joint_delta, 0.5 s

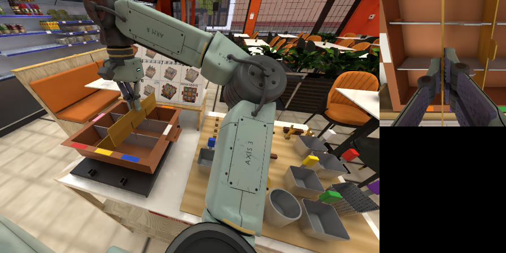R joints 6 123 -70 88 -53 108 -92, 519 340 1111, -5 -1 -100, -12 99 0, 2. Torso joints 604. Base. Camera 235 31 1342, 71 27 -65, 36 -93 0

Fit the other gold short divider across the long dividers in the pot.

R499453511531467497522498 B500500500
